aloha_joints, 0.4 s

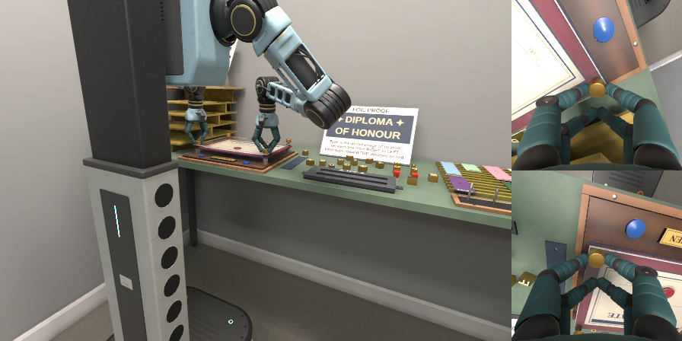R joints 25 40 -50 123 -138 100 137, 368 -139 871, 8 3 -100, -22 98 1, 17, tips 19 -17 131, 19 16 131, -19 7 128, -19 -6 127. L joints 77 55 -106 125 -116 76 -136, 360 194 871, 4 7 -100, -86 51 0, 17, tips 19 17 131, 19 -16 131, -19 -5 127, -19 7 128. Torso joints 750. Base. Camera -515 -559 1074, 85 45 -29, 47 -88 2
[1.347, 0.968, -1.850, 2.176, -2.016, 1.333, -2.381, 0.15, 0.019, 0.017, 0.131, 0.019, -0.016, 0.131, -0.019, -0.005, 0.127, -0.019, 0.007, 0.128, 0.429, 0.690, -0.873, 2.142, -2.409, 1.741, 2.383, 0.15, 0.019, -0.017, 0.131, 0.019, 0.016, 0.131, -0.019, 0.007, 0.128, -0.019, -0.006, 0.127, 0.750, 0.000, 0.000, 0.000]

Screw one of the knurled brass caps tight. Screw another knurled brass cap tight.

[1.385, 0.964, -1.889, 2.175, -2.027, 1.275, -2.920, 0.01, 0.019, 0.006, 0.127, 0.019, 0.001, 0.124, -0.019, 0.001, 0.124, -0.019, 0.001, 0.125, 0.345, 0.617, -0.781, 2.139, -2.512, 1.846, 2.886, 0.02, 0.019, -0.007, 0.127, 0.018, 0.001, 0.125, -0.019, 0.003, 0.126, -0.019, -0.002, 0.125, 0.750, 0.000, 0.000, 0.000]
